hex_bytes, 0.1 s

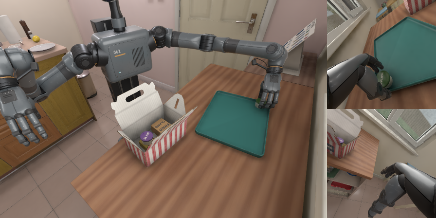R -433 356 354, 0 100 0, 57 0 -82, 96, tips 17 -13 122, 29 106 123, 6 107 125, -18 107 121. L 470 498 618, 0 100 0, 30 0 95, 65, tips 17 -6 123, 27 -88 125, 6 -87 125, -16 -87 121. Base. Camera 539, -3 65 76, 100 5 0

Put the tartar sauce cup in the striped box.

800800800800800800000800800800800800800800800800800800800800800800800800800517800800800800800800800800800800800800800800800
